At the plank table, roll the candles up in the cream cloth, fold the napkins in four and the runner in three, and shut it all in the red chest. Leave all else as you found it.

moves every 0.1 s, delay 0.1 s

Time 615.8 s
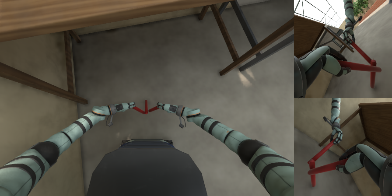C577 R522685279450584524423445532015t513525604i517551605m503554605e590605226 L477686282549585522420553472017t513477604i518447606m504448605e413606226 E500546

R504500498500503503500 L497499498500497497500
R504500498500504503500 L496499498500496497500
R503500497501504503500 L496499498500496497500
R504500497501504503500 L496499498500496496500
R504500497500504503500t500511497 L497499498500496496500
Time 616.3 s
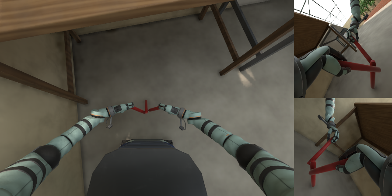C577 R524686278448581527428441536015t513524604i517551605m503554605e588606223 L475686281552582525426558466017t513477604i518447606m504448605e414607223 E500546

R503500497500504503500 L497499497500496497500m500506497
R503500497500504503500 L496499498501496497500
R503500497500504503500 L497500498501496497500
R503500497500504503500 L497500497500496498500
R502499497500503502500 L497499498500496498500
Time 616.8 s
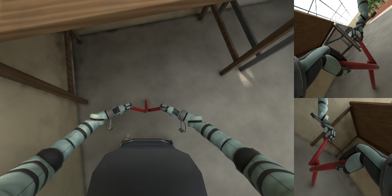C577 R525687277445578531434437542015t513524604i517551605m503554605e586608220 L473687280554579529431561461016t514477604i517447606m503449605e416608221 E500546

R502499497500503502500 L498499498500497498500
L499499498500498499500t500486496m500504498
R501499499501501501500 L499498499500499499500
R500499499501501500500
hold
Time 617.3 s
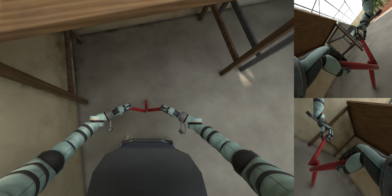C577 R526687276445577533437436544015t513524604i517551605m503554605e585608218 L472687280555578531434563459017t513477604i517447606m503448605e417609220 E500546

hold
hold
R500497501499500500500 L500498501
R500496503 L500497503499500500500
R500496506498499500500 L500496506498500500500
R499495508497499500500 L500495508497501500500
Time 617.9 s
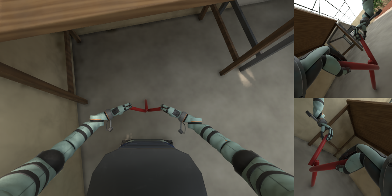C577 R526686277445577532437437545015t513524604i517551605m503554605e586608220 L472687281555578530434562458017t513477604i517447606m503448605e417608221 E500546

R499494510496499499500 L500495510496501501500
R499493512496499499500 L500495512496501501500
R499493512496499499500 L500494512496501500500
R499494512495498499500 L500494512495502500500
R499494513495498499500t499512497i500496499 L500495513495502500500
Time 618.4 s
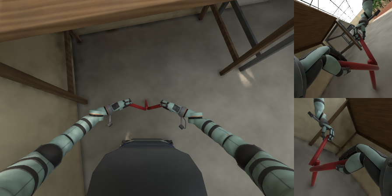C577 R525684283446581524435442548015t513524604i517551605m503554605e588606226 L472685287555581522433558455017t513477604i517447606m503448605e415607227 E500546

R499494512496499499500 L500496513495501500500
R498495512496499499500 L501496512496501501500
R498495513496498500500 L500495513496502501500
R498495512495498500500 L500496512495502500500
R499495513495499499500 L500496513495501500500
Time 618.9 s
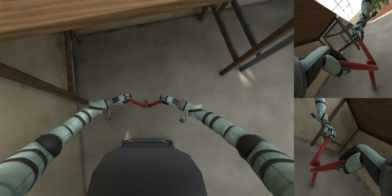C577 R525683290446583515432447551015t512524604i518551605m503554605e589603234 L472684294555583513431553452017t513477604i517447606m503448605e415605236 E500546

R499495513496499499500 L500496513496501500500
R498495512496498499500 L500496512496502500500
R499496511496498499500 L501497510496502501500
R500497509497499499500 L500497509496501501500
R499497506498499500500 L500497506
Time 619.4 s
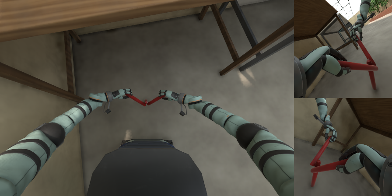C577 R524681297448585507430452553015t512524604i518551605m503554605e587601242 L473683300554584504429549449017t513477604i517447606m503448605e419602245 E500546

R499497504498499500500 L500497504499500500500
R500498501 L500497502
hold
hold
hold
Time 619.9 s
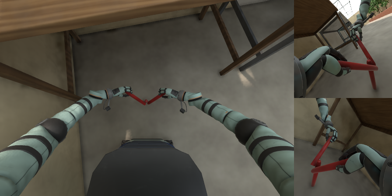C577 R524681298448585504429454554015t512524604i518551605m503554605e587600244 L473683302554584503429548449017t513477604i517447606m503448605e420602246 E500546

hold
hold
L501497498
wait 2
Rt501512496
hold
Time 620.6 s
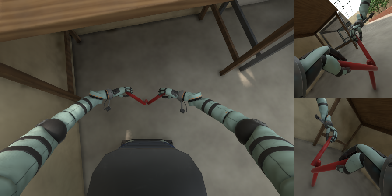C577 R524681298448585504429454554015t512524604i518551605m503554605e587600244 L473683302554584503429548449017t513477604i517447606m503448605e420602246 E500546

hold
R500497500 L500497500
hold
R500498501 L500497500
R500498501 L500497501
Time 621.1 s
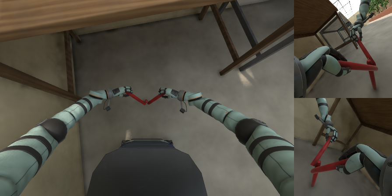C577 R524681299448585504429454554015t512524604i518551605m503554605e587600245 L473683302554584503429548449017t513477604i517447606m503448605e420602246 E500546

R499497501 L500497501
R499497501 L500497501
R500498501 L500497501
R500498502 L500497501
L500497501
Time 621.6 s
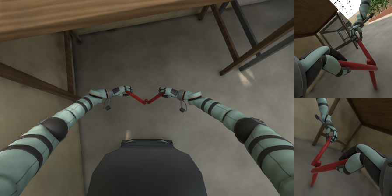C577 R524681300448585504429454554015t512524604i518551605m503554605e586600245 L473683303554584503429548449017t513477604i517447606m503448605e421602247 E500546

R500497501 L500497501
R500497501
R500497501 L500497500
R499497501 L499497501
hold
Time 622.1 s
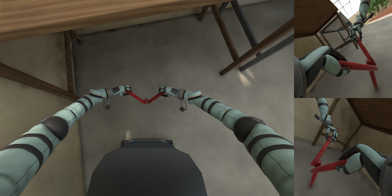C577 R523681301448585504429454554015t512524604i518551605m503554605e585600246 L473683304554584503429548449017t513477604i517447606m503448605e421602248 E500546

L500497500
R500497501 L500497500
L500497500
L500497500
R500498500 L500497500
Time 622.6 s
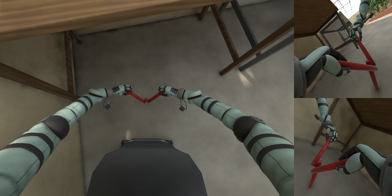C577 R523681301448585504429454554015t512524604i518551605m503554605e585600246 L473683305554584503429548449017t513477604i517447606m503448605e422601249 E500546

L500497500
R500498500 L500497500
R500497500
R500497501
L500497500
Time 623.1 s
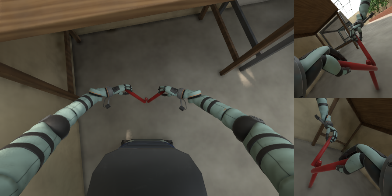C577 R523681302448585504429454554015t512524604i518551605m503554605e585600247 L473683305554584503429548449017t513477604i517447606m503448605e422601249 E500546

hold
R500498500t502512497m501493497
L500497500
hold
R500497500 L500496500
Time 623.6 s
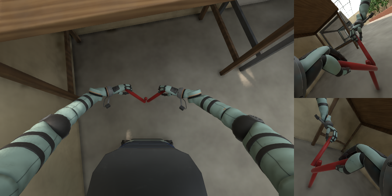C577 R523681302448585504429454554015t513524604i518551605m503554605e584600247 L472683306554584503429548449017t513477604i517447606m503449605e423601250 E500546

hold
R500497500
L500497500
R500498500 Lm501503499
R499498501
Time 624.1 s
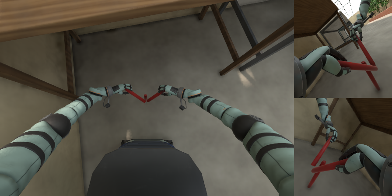C577 R523681303448585504429454554015t513524604i518551605m503554605e584600247 L472682306554584503429548449017t513477604i517447606m503448605e423601250 E500546

L500497500
R500497500
hold
R500497500 L500496499
L500496500
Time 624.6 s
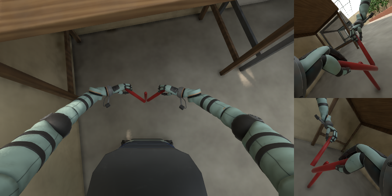C577 R523681303448585504429454554015t513524604i518551605m503554605e584600248 L472682306554584503429548449017t513477604i517447606m504448605e423601250 E500546

hold
R500498500t500512496
hold
hold
hold
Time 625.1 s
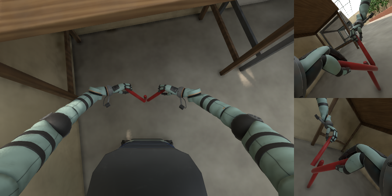C577 R523681303448585504429454554015t513524604i518551605m503554605e583600248 L472682307554584503429548449017t513477604i517447606m504448605e424601251 E500546

hold
R500497499
hold
R500497499
hold
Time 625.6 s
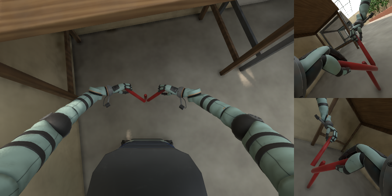C577 R523680303448585504429454554015t513524604i518551605m503554605e584599248 L472682307554584503429548449017t513477604i517447606m504448605e424601251 E500546

hold
hold
hold
hold
hold
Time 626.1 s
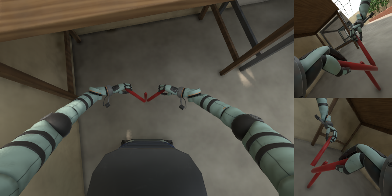C577 R523680303448585504429454554015t513524604i518551605m503554605e584599248 L472682307554584503429548449017t513477604i517447606m504448605e424601251 E500546

hold
hold
hold
Rt499512497
hold
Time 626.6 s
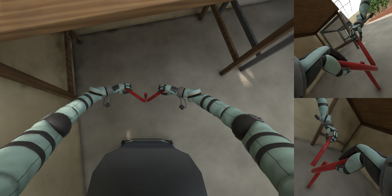C577 R523680303448585504429454554015t513524604i518551605m503554605e584599248 L472682307554584503429548449017t513477604i517447606m504448605e424601251 E500546

hold
hold
hold
hold
hold
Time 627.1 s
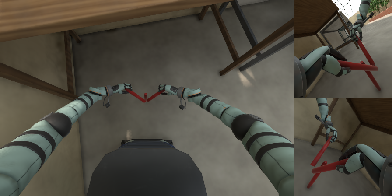C577 R523680303448585504429454554015t512524604i518551605m503554605e584599248 L472682307554584503429548449017t513477604i517447606m504448605e424601251 E500546

hold
hold
hold
hold
hold
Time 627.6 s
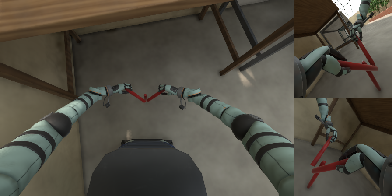C577 R523680303448585504429454554015t512524604i518551605m503554605e584599248 L472682307554584503429548449017t513477604i517447606m504448605e424601251 E500546

hold
hold
hold
hold
hold
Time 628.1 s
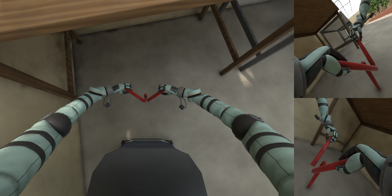C577 R523680303448585504429454554015t512524604i518551605m503554605e584599248 L472682307554584503429548449017t513477604i517447606m504448605e424601251 E500546

hold
hold
hold
hold
Rt501513496
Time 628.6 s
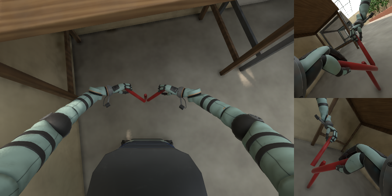C577 R523680303448585504429454554015t512524604i518551605m503554605e584599248 L472682307554584503429548449017t513477604i517447606m504448605e424601251 E500546

hold
Lt503486496i500512495m500503499
hold
hold
hold
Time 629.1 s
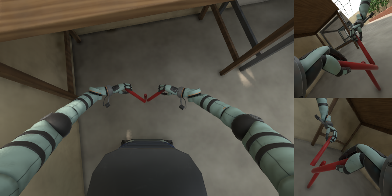C577 R523680303448585504429454554015t512524604i518551605m503554605e584599248 L472682307554584503429548449017t513477604i518448605m504448605e424601251 E500546

hold
hold
hold
hold
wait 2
R501495490501500499500 L498495488501501501500
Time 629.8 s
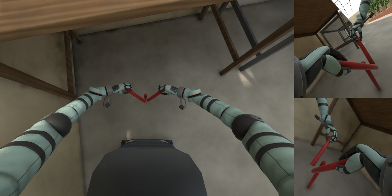C577 R523680303448585504429454554015t512524604i518551605m503554605e584599248 L472682307554584503429548449017t513477604i518448605m504448605e424601251 E500546

R503492481502500498500 L497493478503501504500
R503488476503499496500 L499489473505502506500
R501486473504498494500t501514495i499495498 L502485473506503508500
R498486472505497492500t502516495i499493498m501492497 L505485476508503509500
R497485474505497492500t502518494i499492497m501491497 L507485478508503509500
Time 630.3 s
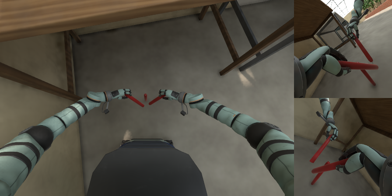C577 R524676292455589508425457550015t513525604i517551605m503554605e598597239 L472678295544589508422543455017t514477604i518448605m504448605e405599237 E500546

R496485475505497492500 L507486479508503509500
R496485475506497492500 L508487479508503509500
R496486474506497492500m500491496 L508488478507504509500
R495487475505498492500 L508488479507504509500
R495488475505498491500 L508490479508503509500
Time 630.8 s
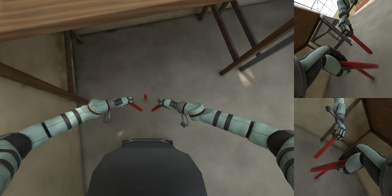C577 R522669279470594517416466542015t513525604i517551605m504554605e607591235 L475672284528594520412534466017t514477604i518448605m504448605e394592237 E500546

R496488475505497491500 L508491478508503509500e495484524
R497490480504497494500 L505493482505502507500e499488522
R499494487502499496500 L503495489503502504500e501493513
R499496493501499498500t501515495i500495498m501492497 L501497494502501502500e501497507
Rt500512496i500497499m501493497 Le501499503
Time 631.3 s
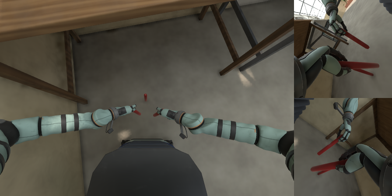C577 R521665269482596522411474537015t513525604i517550605m503554605e610589235 L478669275517594530407526473017t514477604i518448605m504448605e393587245 E500546

hold
hold
hold
hold
R500500500 L500499500
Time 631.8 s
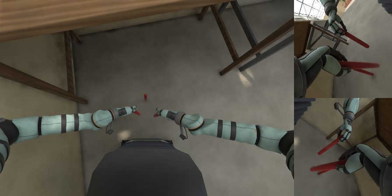C577 R521665268481596522411474536015t513524604i518551605m504554605e610589235 L478669275517594530407526473017t514477604i518448605m504448605e393587245 E500546

hold
hold
hold
R500496500 L500496500e501500498
R500490501501500500500e498494496 L500490501e501497490
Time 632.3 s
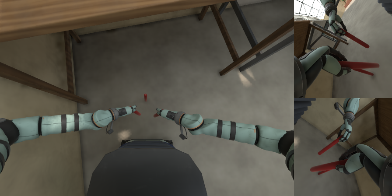C577 R521665269481596522411474536015t513524604i518551605m504554605e610589235 L478669275517594530407526473017t514477604i518448605m504448605e393587245 E500546

R500483501e496488490 L500483502501500501500e503491484
R499477501501500500500e494481489 L501477502t501486496i499511496e505484482
R500474500e494476491 L500473501501500500500e505479484
R500472499501500500500e496474493 L500472500e504476488
R500476500e495476494 L500475499e506477491
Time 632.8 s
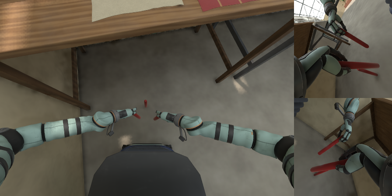C572 R521668278481595524411473536015t513524604i518551605m504554605e608594238 L478672285517593531407525473017t513477604i518448605m504448605e394593245 E500546

R500479500e494476495 L500479499e507478491
R501479499e494476495 L500479500e508478492
R500478499t500513496i500495499e494476496 L500478499e507478493
R500480499t500512497i500496499e493477497 L500480499e508479493
R500481499e493477497 L499481499e508479494
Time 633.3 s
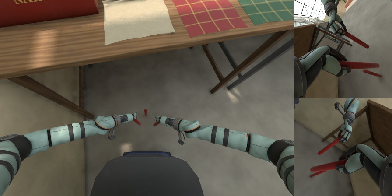C567 R521674288481595524411473536015t513524604i518551605m504554605e605598245 L478679295517593531407525473017t513477604i518448605m504448605e398598249 E500546

R500480499e493477497 L500480499e508478495
R500480499t500514496i499495499e493477497 L500480499e508478495
R500480498t500513496i499496499e493477497 L500480498e508478495
R500480498499500500500e493477497 L500480498e508478495
R500481499e493477498 L500481498e509478496
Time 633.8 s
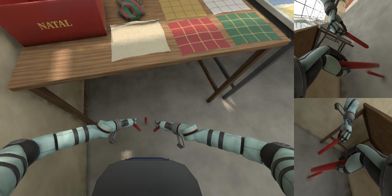C562 R521681296481595524411473536015t513524604i518551605m504554605e602601251 L478685303517594531407525473017t513477604i518448605m504448605e402602255 E500546

R500481498e493477498 L500482498499500500500e509478497
R500485498e491479498 L500485498e511480496
R500491498499500500500e490485498 L500491498e511486496
R501497498e495493500 L500497497e507494499
Le501499501
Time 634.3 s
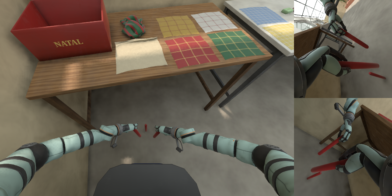C559 R521687303481596523411474536015t513524604i518551605m504554605e598605256 L478692309517594530407525473017t513477604i518448605m504448605e407606259 E500546

hold
L500496501500500500500
hold
hold
B503495503
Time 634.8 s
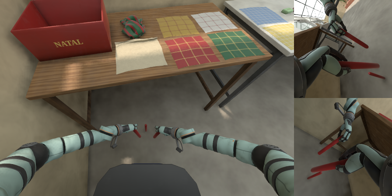C559 R521687302481596523411474536015t513524604i518551605m504554605e598604256 L478691309517594530407525473017t513477604i518448605m504448605e406605259 E500546

L500498500 B508486508
B513477513
B518469517
B522461522
B526455526
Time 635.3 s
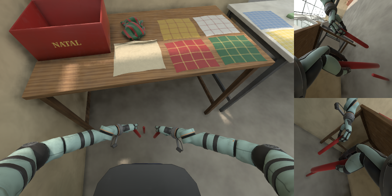C559 R522687303481596523411474536015t513524604i518551605m504554605e599604256 L479691309517594530407525473017t513477604i518448605m504448605e407605260 E500546

B529450529
B531447531
B533444532
B533443532
B532445532
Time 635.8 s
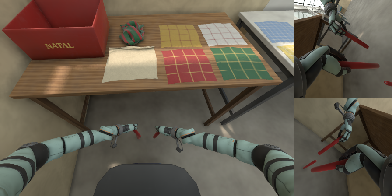C559 R521687302481596523411474536015t513524604i518551605m504554605e598604256 L478691309517594530407525473017t513477604i518448605m504448605e406605259 E500546

B531447531
B529451528
B526456525
B522462522
B517469518
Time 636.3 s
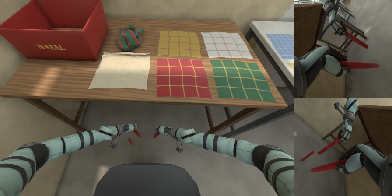C559 R520687302481596522411474536015t513524604i518551605m504554605e598604255 L478691309516594530407525473017t513477604i518448605m504448605e405605258 E500546

B512478512
B507487507
hold
hold
hold
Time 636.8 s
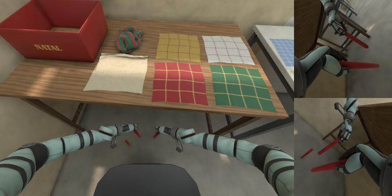C559 R521687302481596523411474536015t513524604i518551605m504554605e598604256 L478691309517594530407525473017t513477604i518448605m504448605e406605259 E500546

hold
hold
hold
hold
hold
